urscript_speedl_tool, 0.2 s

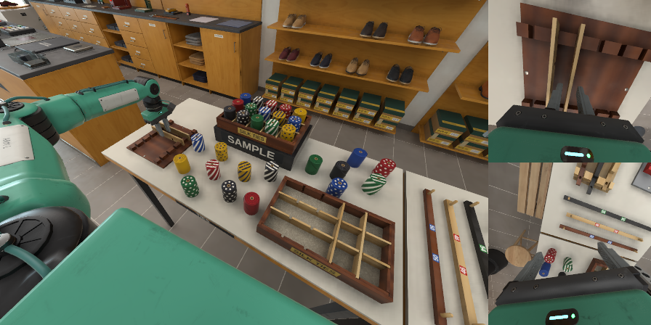R 661 302 321, -1 100 0, -4 0 -100, 110. L -369 517 667, 1 100 0, -51 0 -86, 28. Base. Camera 565, 0 74 67, 100 0 0

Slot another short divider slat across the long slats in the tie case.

speedl(in_tool([0.000, 0.000, 0.000, 0.00, 0.00, 0.00]), a=5) # right
rq_move(0) # right
speedl(in_tool([-0.005, 0.000, 0.072, 0.00, 0.00, 0.00]), a=5) # left
rq_move(189) # left
set_base([0.000, 0.000, 0.00])
